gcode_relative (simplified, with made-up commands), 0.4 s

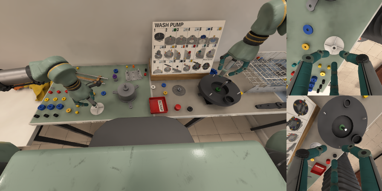R 439 -430 211, -3 -1 -100, -99 -12 3, 45, tips 0 -30 146, 26 16 146, -26 16 146. L 356 279 88, 0 0 -100, -57 -82 0, 31, tips 0 24 147, 20 -12 147, -20 -12 147. Base. Camera 94 -3 558, 53 -2 -85, -4 -100 0

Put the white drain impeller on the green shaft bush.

T1 G91 G1 X0.0 Y0.0 Z0.0 A0.0 B0.0 C0.0 S44.8
T2 G91 G1 X0.2 Y-1.4 Z-32.0 A0.0 B0.0 C0.0 S30.6
